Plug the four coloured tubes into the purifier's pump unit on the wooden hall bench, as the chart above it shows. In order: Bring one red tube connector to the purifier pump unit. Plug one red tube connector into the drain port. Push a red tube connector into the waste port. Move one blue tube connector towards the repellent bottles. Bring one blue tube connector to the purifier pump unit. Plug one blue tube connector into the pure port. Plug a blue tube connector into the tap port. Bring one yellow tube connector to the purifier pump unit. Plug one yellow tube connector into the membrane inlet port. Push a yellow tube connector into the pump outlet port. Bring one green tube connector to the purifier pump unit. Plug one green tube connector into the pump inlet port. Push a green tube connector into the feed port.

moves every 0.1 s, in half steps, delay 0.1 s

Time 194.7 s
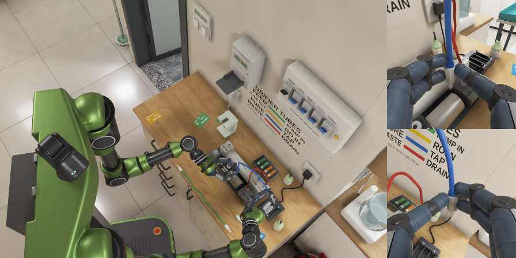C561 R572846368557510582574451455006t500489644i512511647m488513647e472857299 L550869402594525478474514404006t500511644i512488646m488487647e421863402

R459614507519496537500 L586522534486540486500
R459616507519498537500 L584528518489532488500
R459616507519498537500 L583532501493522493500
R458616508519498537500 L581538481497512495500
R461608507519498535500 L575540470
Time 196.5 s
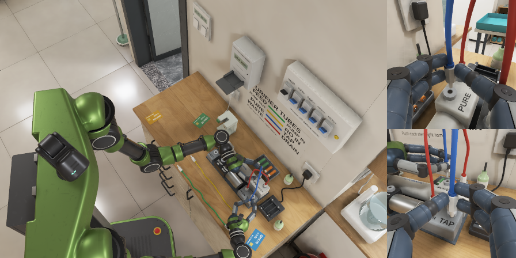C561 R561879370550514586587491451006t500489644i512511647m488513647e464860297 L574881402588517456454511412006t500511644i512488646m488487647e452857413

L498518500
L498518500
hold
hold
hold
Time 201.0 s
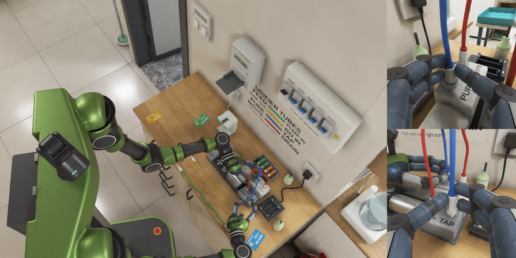C561 R561879370550514586587491451006t500489644i512511647m488513647e464860297 L574887402588517457454512412011t500514644i512486646m488485646e453857413

R521526541498498500500 L477494509i500494501
R532538561 L457478518t500503500i500498500m500498500
R536540565t500523488i500478489m500480490 L435458530t500499500
R524530550t500525486i500475488m500477489 L418436537t500499500
R512516528t500528483i500473486m500475487 L412424540
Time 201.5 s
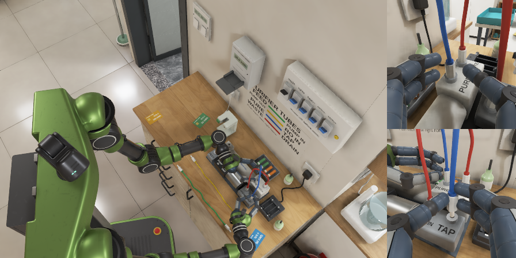C561 R566885379549514586587490452006t500489644i512511647m488512647e473856302 L568883405588518457455512412025t500522645i512479646m488479647e445859412

Rt500529482i500472485m500474486 L431438529
L457462516
L483484506500500500500
hold
L498498500
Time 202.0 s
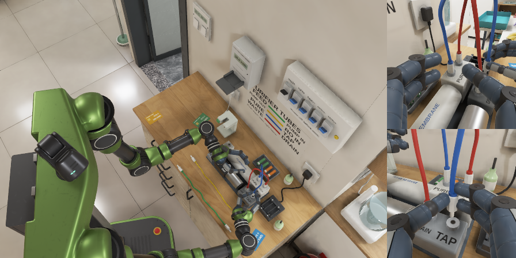C561 R567887382549514586587490452005t500490643i512511647m488512647e474856303 L557874410588518457455512412025t500522646i512480646m488479647e439861411

hold
hold
hold
hold
hold
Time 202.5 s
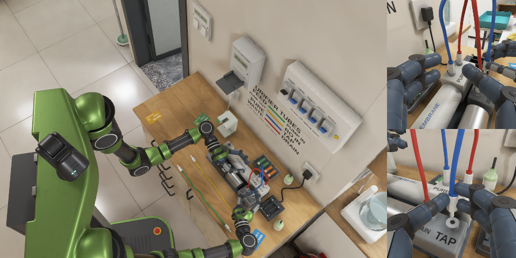C561 R567887382549514586587490452005t500490643i512511647m488512647e474856302 L557874410588518457455512412025t500522646i512480646m488479647e438861411

L500500500
hold
hold
hold
R496506497501500496500
R496514497499500494500
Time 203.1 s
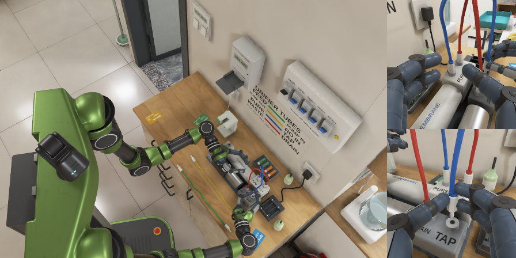C561 R567887382549514586587490452005t500490643i512511647m488512647e474856303 L557874410588518457455512412025t500522646i512480646m488479647e439861411

R496520497
R498520500499502496500
R498518500
R498516500
R498512500
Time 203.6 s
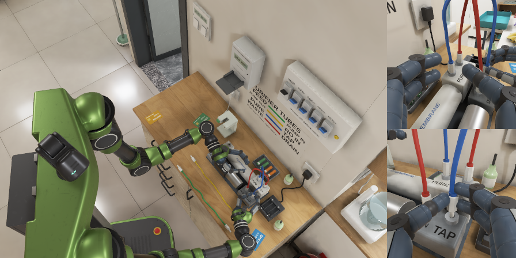C561 R567891381550513586586488451005t500490643i512511647m488512647e475855303 L557874410588518457455512412025t500522646i512480646m488479647e439861411

Rt500526485i500474487m500476488
Rt500521489i500478490m500480491
Rt500523488i500477489m500479490
Rt500526485i500474487m500476488
Rt500529483i500472485m500474486
hold
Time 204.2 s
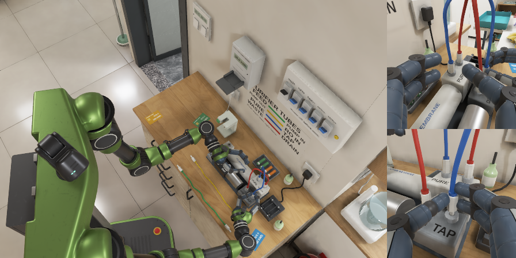C561 R567891382550513586586487451006t500489643i512512647m488512647e475855303 L557874410588518457455512412025t500522646i512480646m488479647e439861411

R498510498
R496518497t500528483
R496524497
R498526500
hold
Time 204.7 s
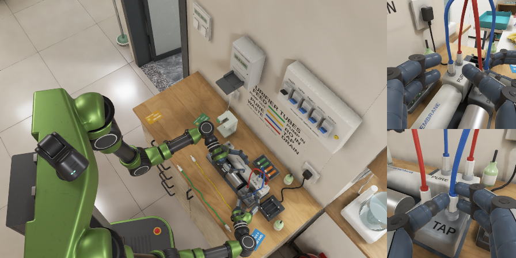C561 R567893381550512586586487451005t500490643i512512647m488512647e476855303 L557874410588518457455512412025t500522646i512480646m488479647e439861411

R496520499
hold
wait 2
R496508497
R496504497
R496502497
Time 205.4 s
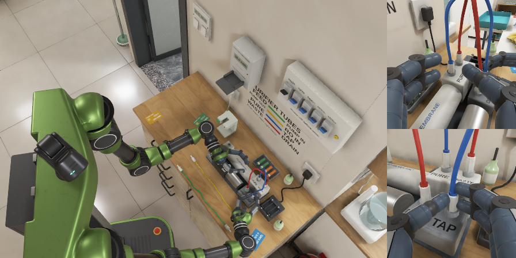C561 R567894382550512586586487451005t500490643i512512647m488512647e477854303 L557874410588518457455512412025t500522646i512480646m488479647e439861411

R496500497
R496498497
hold
R498496498
hold
hold
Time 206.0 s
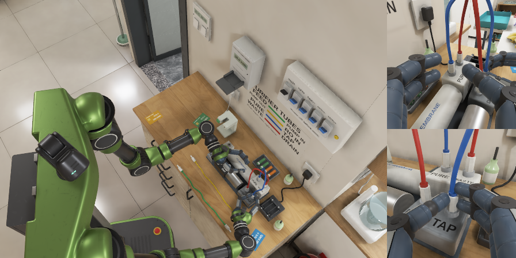C561 R567894382550514586586487451005t500490643i512512647m488512647e476855303 L557874410588518457455512412025t500522646i512480646m488479647e439861411

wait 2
R498498498t500525485i500475487m500477488 L490512483513500508500
R498502498t500510495i500490494m500491495 L484524468526502518500
Rt500491501i500507499m500507499 L478532457535502525500
R496502497t500485502i500513499m500512500 L476536452539502527500
R491498489t500483502i500514499m500514500 L476538452538502529500
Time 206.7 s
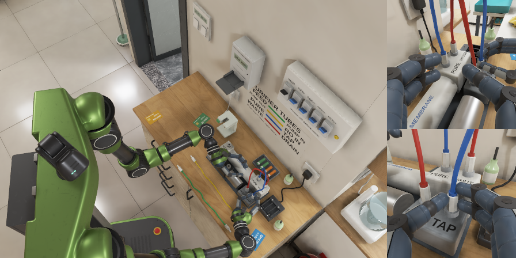C561 R567894381550513586586487451016t500483644i512516646m488517646e476855303 L555879405585534460452520415025t500522646i512480646m488479647e436862408

R485490478t500488501m500510500 L478540453538502529500
R474472456t500496500i500504500m500504500 L476540452540502530500
R462452434 L476540450541502528500
R461432416500500500500m500499500 L476538450541504528500
R469424403497502504500t500501500 L476538450539504527500
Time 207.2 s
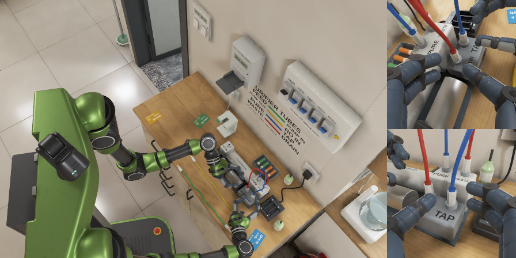C561 R563889372550514585586487451036t500473645i512526646m488526646e467859299 L550888395575560472445533423025t500522646i512480646m488479647e435862405

R496428395495508509500 L478538453538502529500
R525440388492514515500 L478540453540502530500
R552450386489518519500 L478540453540502530500
R567456382487520522500 L478542451540502530500
R573456381485520522500 L478540451538502529500
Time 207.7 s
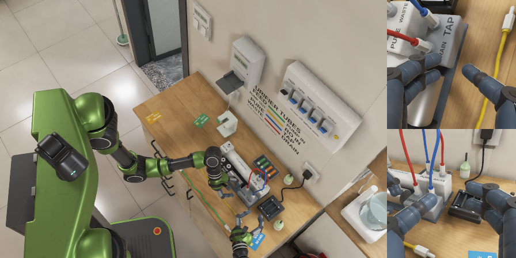C561 R567877350555524580583493445035t500474645i512526646m488525646e465859293 L546897386561579490437540434025t500522646i512480646m488479647e438862402

R575458379485522524500 L478540451538502529500
R575458379485522524500 L476540450538502529500
R570460386487520522500 L476540450541502528500
R551470418490516517500 L476542450541502528500
R529482453 L478540453537504527500
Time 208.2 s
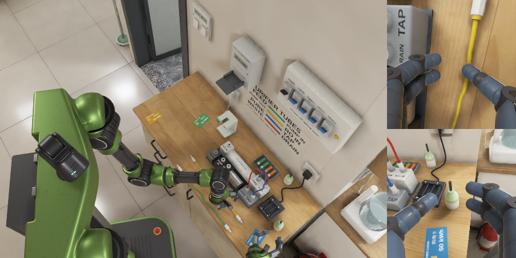C561 R582870327560540569575500434035t500474645i512526646m488525646e476855288 L542905377544589512428543446024t500520645i512480646m488479647e446860397

L483528465528502520500
Lt500507502
L493514493t500513504
Lt500516505
Lt500519506
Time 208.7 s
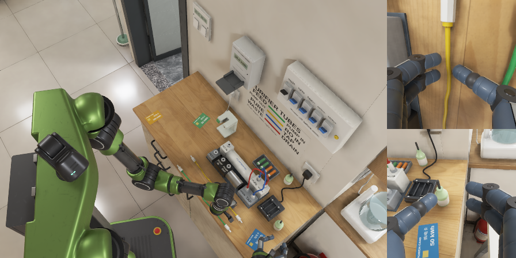C561 R584869325561542567574500433035t500474645i512526646m488525646e477855287 L540908373537590524424544452013t500510641i512480646m488479647e450858393

Lt500521506
Lt500524507
Lt500526507
R498500502 Lt500528507
Lt500530507
Lt500532507
Lt500533506
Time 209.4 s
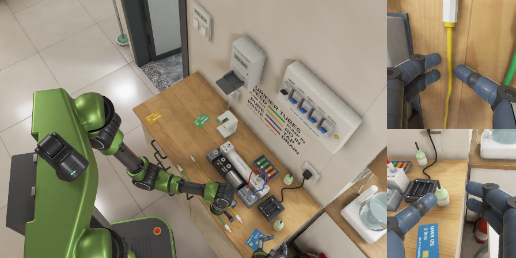C561 R584869325561542567574500433035t500474645i512526646m488525646e477855287 L540907373537590524424544452016t500513642i512480646m488479647e450858393

Lt500535506
Lt500536505
Lt500537505
Lt500537505
R500494500 L490516499t500537504
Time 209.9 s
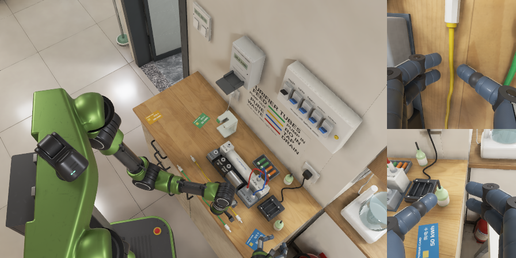C561 R584869325561542567574500433035t500474645i512526646m488525646e477855287 L540906373537590524424544452019t500516643i512480646m488479647e451858393

R500484500e504484501 L490506499t500538504e498486502
R500466500e502466500 L490490499e498468502
R498448502e502450500 L492470501t500535503e498452502
R498434502e504442501 L492452501t500529502e498444502
R498430502e504440501 L494444501t500518501e500442502
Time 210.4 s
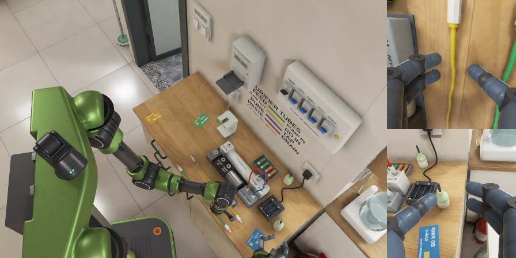C561 R584864325561542567574500433035t500474645i512526646m488525646e477849287 L540903373536590523423543452043t500540648i512480646m488479647e450852393

R498432502e504440501 L498436502t500495500e502442500
R496438501e504442501 L498440502t500475499e502442500
R496442501e502442500 L498442502t500473498e504442501
R498442502e502442500 L498444502t500480497e504442501
R498442502e504442501 L498444502t500490498e504442501
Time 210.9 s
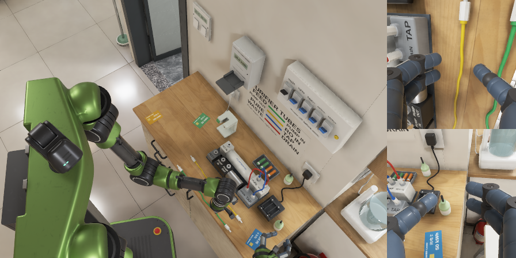C561 R584851325561542567574500433035t500474645i512526646m488525646e477837287 L539891373536590523423543452032t500528647i512480646m488479647e450841393

R498448502e502442500 L498448502e502442500
R498460502e502446500 L498460502e502448500
hold
hold
hold
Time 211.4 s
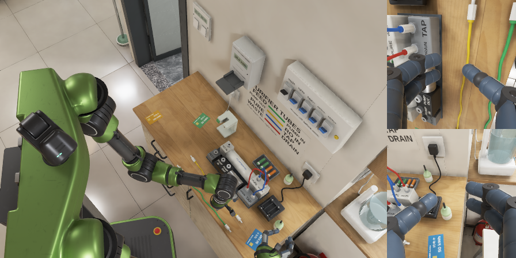C561 R584843325561542567574500433035t500474645i512526646m488525646e477829287 L539883373536590523423543452025t500522646i512480646m488479647e450832393

hold
hold
B498504500
B494513502
B489524503
B484535504
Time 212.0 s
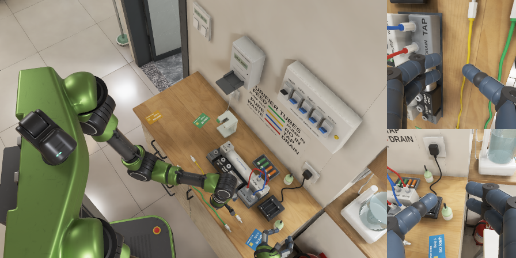C561 R583843328561542568574501433035t500474645i512526646m488525646e474829293 L538883375536590524424543452025t500522646i512480646m488479647e446832398

L492496511498500500500 B480544505
L493498509 B477551507
B474556508
B473559507
B474558507
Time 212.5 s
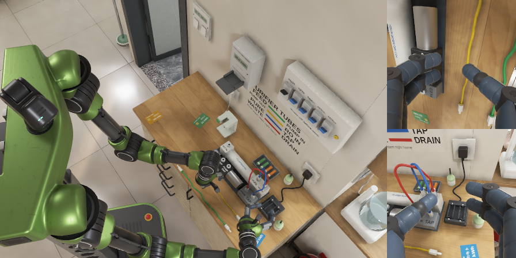C561 R566843357559542569576500435035t500474645i512526646m488525646e458829319 L520883404535591524425543450025t500522646i512480646m488479647e428832424

B475555507
B477551507
B480544506
B484535504
B489525503
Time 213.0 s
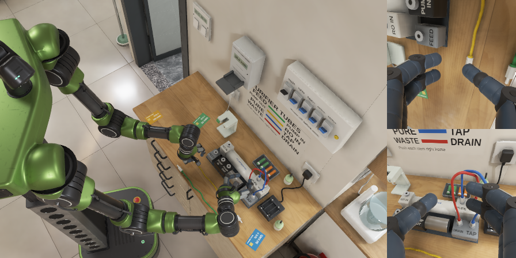C561 R548843386558542570577500437035t500474645i512526646m488525646e443828344 L502883432535591524426543448025t500522646i512480646m488479647e411832448

B494513502
hold
hold
hold
hold
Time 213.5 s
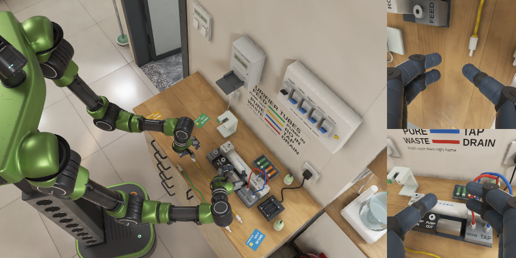C561 R546843390557542570577500437035t500474645i512526646m488525646e442828347 L499883435535590525426543448025t500522646i512480646m488479647e408832451

hold
hold
hold
hold
hold
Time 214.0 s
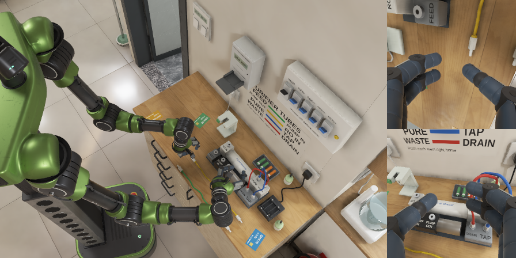C561 R545843391557542570578500437035t500474645i512526646m488525646e441828347 L498883436535590525426543448025t500522646i512480646m488479647e408832451

L507516493491500509500
L512534489483500518500
L511552491478500529500
L508560497475500535500
L506564501475502537500
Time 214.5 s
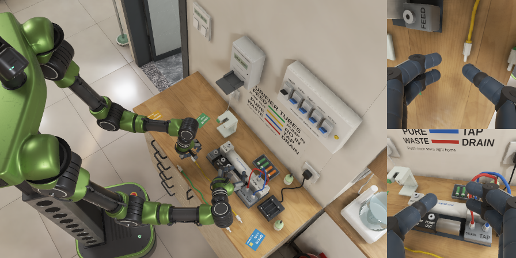C561 R546843390557542570578500437035t500474645i512526646m488525646e441828347 L500889434525595517422530445025t500522646i512480646m488479647e416829451

L504562503475502537500
L500544502482500528500
hold
L496508501495500505500
hold
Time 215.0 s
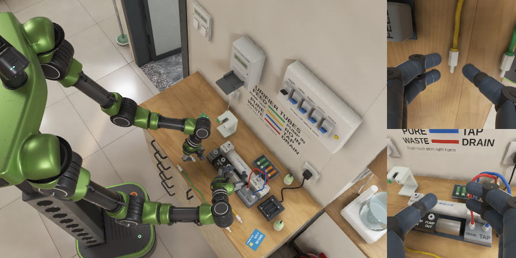C561 R546843391557542570578500437035t500474645i512526646m488525646e441829347 L501899434506600505418507443025t500522646i512480646m488479647e428823452

hold
hold
L498498502
hold
L500510502497500504500
L500532502495502507500
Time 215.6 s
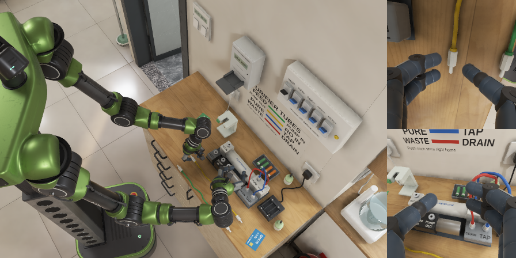C561 R546843391557542570578500437035t500474645i512526646m488525646e441829347 L501899434506600504418507443025t500522646i512480646m488479647e428823452

L501546504493502509500
L499548504
L497538504
hold
hold
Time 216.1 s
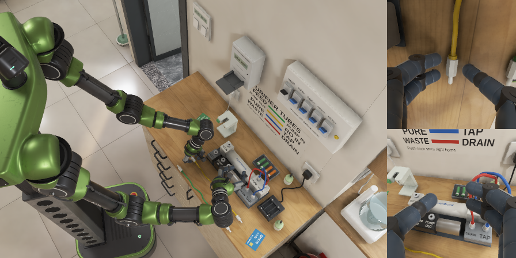C561 R546843391557542570578500437035t500474645i512526646m488525646e441829347 L501907434501600501417501444025t500522646i512480646m488479647e435818452

L496504501500500500500
hold
hold
L498502502
Lt500496500i500504500m500505500
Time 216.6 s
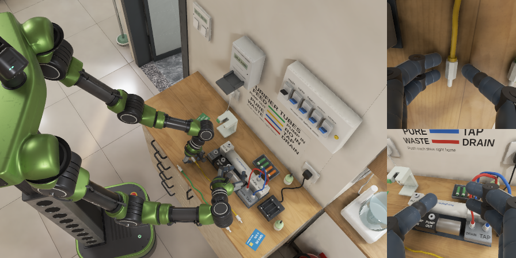C561 R546843390557542570578500437035t500474645i512526646m488525646e441828347 L501907434500600500417501444024t500521645i512480646m488479646e436818452

hold
L497502504i500504500
Lt500496500i500504500m500505500
Lt500496500i500504500m500505500
Li500504500m500505500
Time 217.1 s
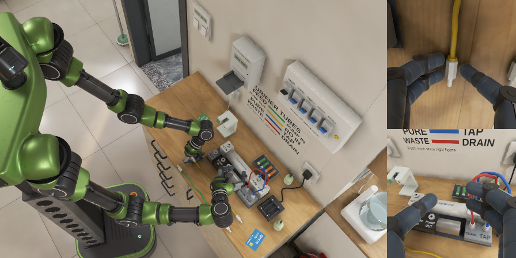C561 R546843390557542570578500437035t500474645i512526646m488525646e441828347 L501907434500600500417501444016t500518645i512484646m488485647e436818452

Lt500496500i500504500m500505500
Lt500501500i500504500m500505500
Lt500499500i500500501m500501500
Lt500490496i500506497m500507497
Lt500480491i500513494m500513494
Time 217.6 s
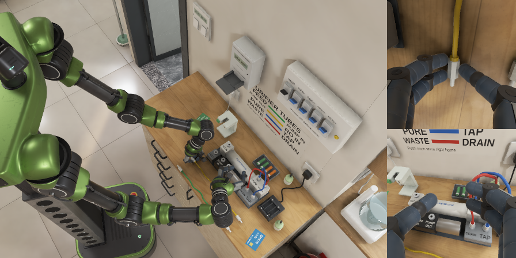C561 R546843390557542570578500437035t500474645i512526646m488525646e441828347 L501907434501600501417501444012t500518645i512488647m488489647e436818452

Lt500474486i500519490m500519490
Lt500476488
Lm500519491
Lt500478489i500519491
hold
hold
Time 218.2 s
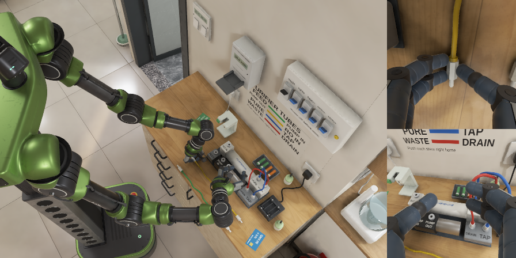C561 R546843391557542570578500437035t500474645i512526646m488525646e441829347 L501907435501600501417501444008t500514644i512488646m488489646e435818452

hold
L494492499508500487500
L492480499518500474500
L490470497525500463500
L490462497528500459500
L490462497528500457500
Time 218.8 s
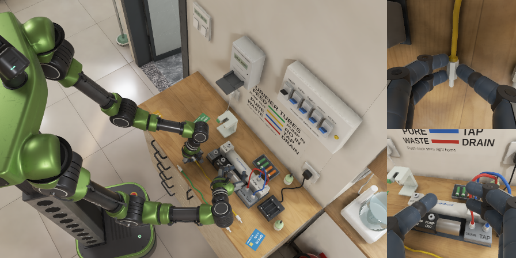C561 R546843390557542570578500437035t500474645i512526646m488525646e441829347 L501904434517598512419521445008t500514644i512488646m488489646e422826451

L492462497528500457500
L494464499528500457500
L494464499530500458500
L494466499530500456500
L494466497528500455500
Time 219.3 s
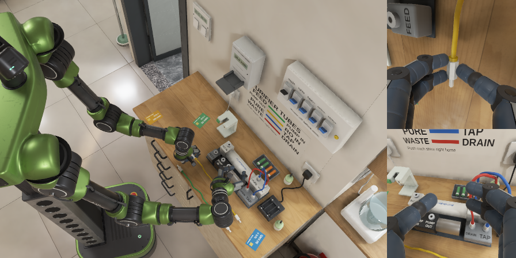C561 R546843391557542570578500437035t500474645i512526646m488525646e441828347 L500897434543585530430553452008t500514644i512488646m488489646e406833450

L494466497528500455500
L494466497528500457500
L494466499530500458500
L494466499530500458500
L494468499528500455500
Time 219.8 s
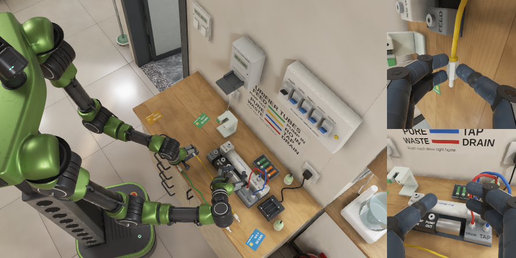C561 R546843390557542570578500437035t500474645i512526646m488525646e441828347 L500890434565561545449579466008t500514644i512488646m488489646e394835451

L494468499528500455500
L494468499528500455500
L496468499528502455500t500479490m500520490
L496468499530502458500
L496466499528502457500
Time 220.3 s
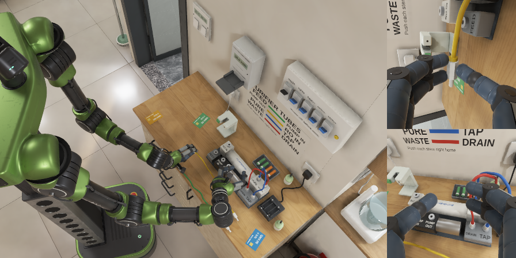C561 R546843390557542570578500437035t500474645i512526646m488525646e441828347 L500883434579529554476596484008t500514644i512488646m488489646e388836452

L496452499520502460500
L496434499507504463500
L496406499490508466500
L496382501476512470500
L495364503467516473500
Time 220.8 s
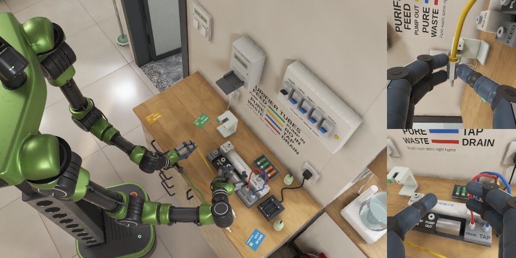C561 R546843390557542570578500437035t500474645i512526646m488525646e441828347 L500868434585508552499599486008t500514644i512488646m488489646e382837456

L497356506463518475500
L498356512461520475500
L499362522459520474500
L500378546459518474500
L502396573459518474500
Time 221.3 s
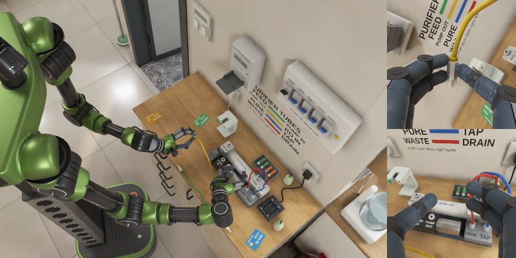C561 R546843391557542570578500437035t500474645i512526646m488525646e441828347 L501841437592506539511591459008t500514644i512488646m488489646e372837462

L505414600459518474500
L506426620459518474500
L506434632459518474500
L507438630459518474500
L503452595470512480500i500520490
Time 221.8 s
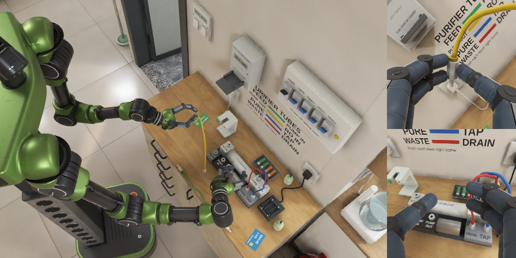C561 R546843391557542570578500437035t500474645i512526646m488525646e441828347 L503827459597501526517573434008t500514644i512488646m488489646e362835458

R492504503500498500500 L501470555
R464524515503492496500 L499486520493502493500
R427550530505482491500
R401568543508476487500 L496498501
R388576551510472485500
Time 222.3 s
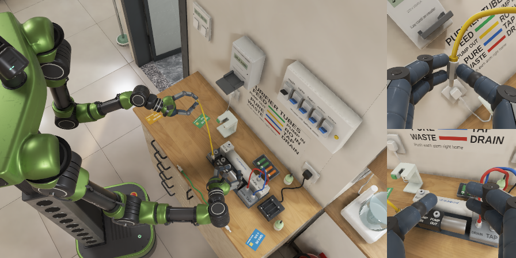C561 R537849394553539575582498443035t500474645i512526646m488525646e435831348 L503823465597497523519567428008t500514644i512489646m488489646e362835456

R384580553510472485500
R384582553510472487500
R384582551510470487500
R392578550510472487500
R420556536507480491500
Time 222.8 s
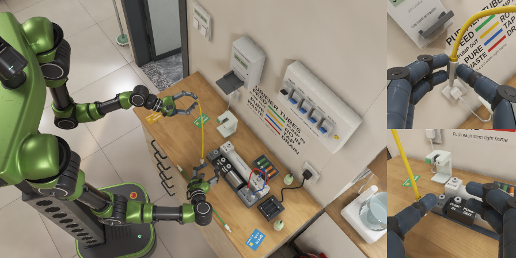C561 R515865405541529587591493459035t500474645i512526646m488525646e422835350 L503823466597497523519567428008t500514644i512489646m488489646e362835456

R453532520
hold
hold
R496500499500498500500
R498498500
